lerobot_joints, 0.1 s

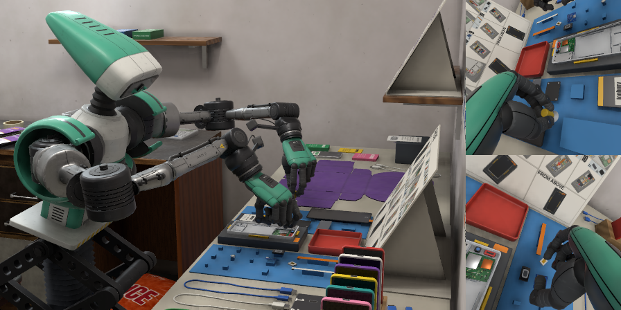R joints 106 44 -83 111 58 -84 79, 581 -102 70, -1 8 -100, 98 -19 -2, 15, tips 17 24 107, 17 66 108, 7 43 74, -10 40 66, -21 39 59. L joints 96 60 -71 104 96 -65 -13, 562 163 74, 0 0 -100, -56 83 0, 4, tips 15 -36 125, 24 -55 125, 6 -56 125, -10 -43 56, -22 -42 51. Torso joints 130. Base. Camera 907 -1483 614, -29 92 -25, 96 29 -2
{"right_j1.pos": 106.0, "right_j2.pos": 43.8, "right_j3.pos": -83.4, "right_j4.pos": 110.7, "right_j5.pos": 57.8, "right_j6.pos": -84.3, "right_j7.pos": 79.4, "right_grip.pos": 16, "right_thumb_x.pos": 16.7, "right_thumb_y.pos": 24.3, "right_thumb_z.pos": 106.7, "right_index_x.pos": 17.4, "right_index_y.pos": 66.3, "right_index_z.pos": 107.8, "right_middle_x.pos": 6.6, "right_middle_y.pos": 43.2, "right_middle_z.pos": 73.9, "right_ring_x.pos": -9.7, "right_ring_y.pos": 39.9, "right_ring_z.pos": 66.2, "right_little_x.pos": -21.2, "right_little_y.pos": 39.4, "right_little_z.pos": 59.2, "left_j1.pos": 96.3, "left_j2.pos": 59.6, "left_j3.pos": -71.3, "left_j4.pos": 104.2, "left_j5.pos": 95.6, "left_j6.pos": -64.8, "left_j7.pos": -13.1, "left_grip.pos": 4, "left_thumb_x.pos": 15.1, "left_thumb_y.pos": -36.0, "left_thumb_z.pos": 124.8, "left_index_x.pos": 24.2, "left_index_y.pos": -54.8, "left_index_z.pos": 125.4, "left_middle_x.pos": 5.5, "left_middle_y.pos": -55.6, "left_middle_z.pos": 125.1, "left_ring_x.pos": -9.9, "left_ring_y.pos": -43.4, "left_ring_z.pos": 55.8, "left_little_x.pos": -21.8, "left_little_y.pos": -42.3, "left_little_z.pos": 50.5, "t1.pos": 129.7, "forward.pos": 0.0, "left.pos": 0.0, "turn_left.pos": 0.0}

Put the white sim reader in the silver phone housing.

{"right_j1.pos": 105.9, "right_j2.pos": 41.9, "right_j3.pos": -83.6, "right_j4.pos": 106.9, "right_j5.pos": 55.8, "right_j6.pos": -88.3, "right_j7.pos": 85.4, "right_grip.pos": 17, "right_thumb_x.pos": 17.3, "right_thumb_y.pos": 24.8, "right_thumb_z.pos": 106.6, "right_index_x.pos": 17.5, "right_index_y.pos": 65.3, "right_index_z.pos": 107.9, "right_middle_x.pos": 5.6, "right_middle_y.pos": 43.2, "right_middle_z.pos": 73.9, "right_ring_x.pos": -10.6, "right_ring_y.pos": 39.9, "right_ring_z.pos": 66.2, "right_little_x.pos": -21.2, "right_little_y.pos": 39.4, "right_little_z.pos": 60.1, "left_j1.pos": 96.4, "left_j2.pos": 59.5, "left_j3.pos": -71.3, "left_j4.pos": 104.1, "left_j5.pos": 95.7, "left_j6.pos": -65.0, "left_j7.pos": -13.1, "left_grip.pos": 0, "left_thumb_x.pos": 16.8, "left_thumb_y.pos": -48.6, "left_thumb_z.pos": 120.9, "left_index_x.pos": 22.2, "left_index_y.pos": -47.1, "left_index_z.pos": 122.6, "left_middle_x.pos": 5.5, "left_middle_y.pos": -49.1, "left_middle_z.pos": 122.1, "left_ring_x.pos": -10.0, "left_ring_y.pos": -43.4, "left_ring_z.pos": 55.8, "left_little_x.pos": -21.5, "left_little_y.pos": -42.4, "left_little_z.pos": 50.4, "t1.pos": 129.7, "forward.pos": -0.1, "left.pos": 0.1, "turn_left.pos": 0.0}
